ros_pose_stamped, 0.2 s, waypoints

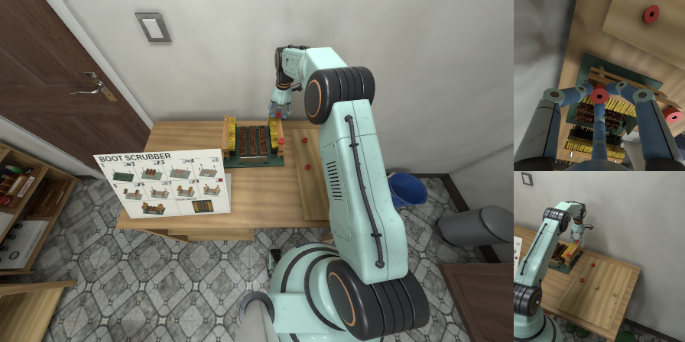R 656 107 149, 1 0 -100, -99 12 -1, 25, tips 0 -19 147, 17 10 147, -19 11 146. Base. Head 0 62. Camera 34 210 741, 47 0 -88, 0 -100 0
pose: {position: {x: 0.6563, y: 0.1066, z: 0.1491}, orientation: {x: -0.663, y: 0.749, z: -0.004, w: 0.004}}
gripper: {position: 0.0249}
thumb: {thumb_x: 0.0000, thumb_y: -0.0193, thumb_z: 0.1465}
index: {index_x: 0.0172, index_y: 0.0103, index_z: 0.1466}
middle: {middle_x: -0.0189, middle_y: 0.0112, middle_z: 0.1461}
base: {forward: 0.0000, left: 0.0000, turn_left: 0.000}
head: {pan: 0.001, tilt: 1.082}

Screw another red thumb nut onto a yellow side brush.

pose: {position: {x: 0.6564, y: 0.1066, z: 0.1465}, orientation: {x: -0.663, y: 0.749, z: -0.004, w: 0.005}}
gripper: {position: 0.0102}
thumb: {thumb_x: 0.0000, thumb_y: -0.0143, thumb_z: 0.1442}
index: {index_x: 0.0103, index_y: 0.0057, index_z: 0.1433}
middle: {middle_x: -0.0131, middle_y: 0.0075, middle_z: 0.1437}
base: {forward: 0.0001, left: -0.0001, turn_left: 0.000}
